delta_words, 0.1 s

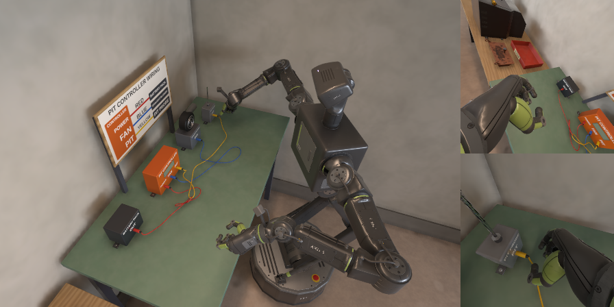R -45 1076 1438, -52 85 4, 35 17 92, 21, tips 17 22 107, 17 72 108, 6 44 74, -10 40 66, -21 39 60. L -17 882 519, -57 48 66, 63 -25 73, 12, tips 17 -28 106, 17 -66 108, 6 -44 74, -10 -40 66, -22 -39 59. Base. Camera 1963, 1 70 71, 100 -1 0

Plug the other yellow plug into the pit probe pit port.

R right 26 up 29 near 10 tipaway 0 open 1t500500499i500500500m499500500r500500500l500500500 L right 0 tipaway 0t500500501i500500500m500500500r500500500l500500500
